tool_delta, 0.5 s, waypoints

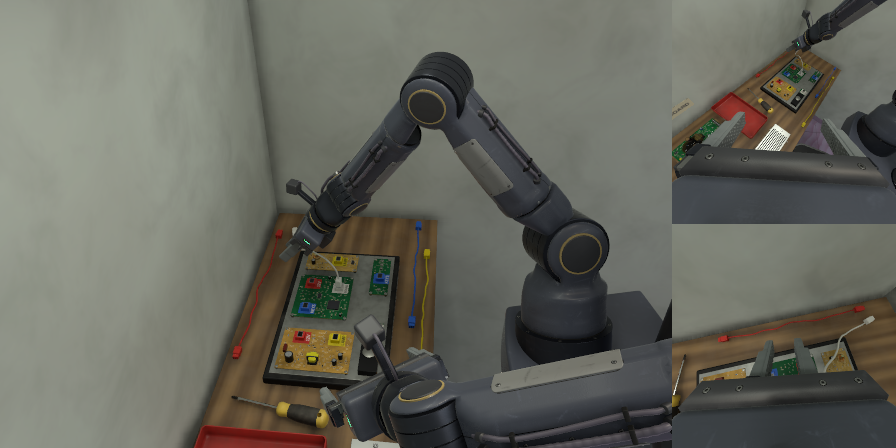R -147 838 1011, -61 77 20, 30 -2 96, 29. L 11 612 485, -23 61 76, 92 -13 38, 110. Base. Camera 1778, -3 61 79, 100 5 0

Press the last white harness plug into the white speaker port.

R512506492500499518500 L500500500500500500500 B500500500
